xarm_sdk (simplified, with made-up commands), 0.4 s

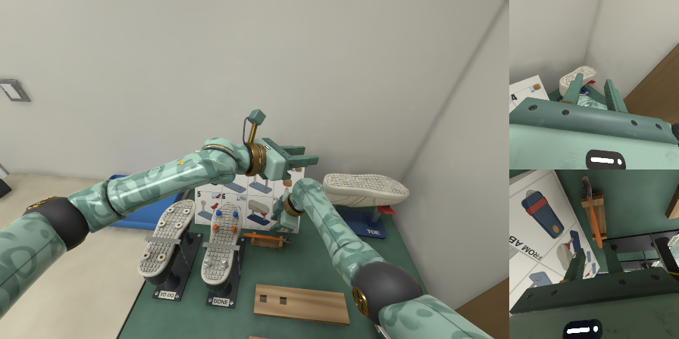R 569 8 924, 13 42 -90, -99 1 -14, 34. L 531 -50 1242, 51 -84 -20, -84 -53 10, 40. Base. Head 8 39. Camera 112 12 1529, 77 11 -63, 14 -99 0
right.set_servo_cartesian([568.9, 8.4, 923.9, -171.1, 24.4, -87.1])
right.set_gripper_position(266)
left.set_servo_cartesian([530.8, -50.0, 1242.0, 152.6, -76.9, -30.7])
left.set_gripper_position(309)
base.move(0.0, 0.0, 0.0)
head.move(7.9, 39.1)

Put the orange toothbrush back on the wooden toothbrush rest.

finish()
